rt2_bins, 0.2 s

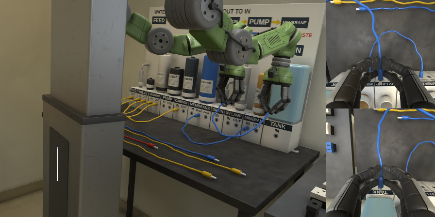R 495 -190 170, -8 -2 -100, -24 97 0, 1, tips 19 -6 148, 18 11 148, -18 12 146, -18 -12 145. L 464 -22 170, -9 -1 -100, -14 99 0, 1, tips 19 7 147, 18 -9 148, -18 -12 146, -18 12 145. Base. Camera -419 -699 351, 63 75 -21, 78 -62 9

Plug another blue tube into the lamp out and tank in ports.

0 129 128 125 129 126 128 255 128 128 128 128 128 128 128 128 128 128 128 128 129 128 125 128 127 128 255 128 128 128 128 128 128 128 128 128 128 128 128 128 128 128
